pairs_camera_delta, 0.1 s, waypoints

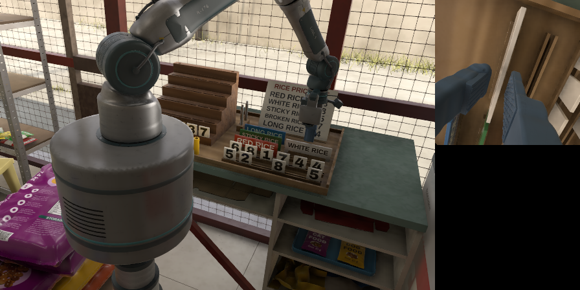R 316 -26 1201, -5 89 45, -40 40 -83, 20. Base. Camera 594, 5 -89 -45

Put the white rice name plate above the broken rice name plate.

position x=-1 y=+8 z=+4 rotation rx=+0.0 ry=-0.4 rz=-0.3 | base forward=+0 left=+0 turn_left=+0.0
